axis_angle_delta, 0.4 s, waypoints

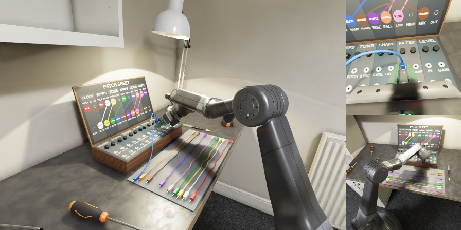R 821 7 816, 65 34 -68, 47 -88 0, 17. Camera 66 427 1183, 78 -52 -33, -54 -84 5

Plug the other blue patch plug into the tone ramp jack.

position: -5.5 -1.6 4.7; rotation: 0.19 0.78 -0.60 5.1
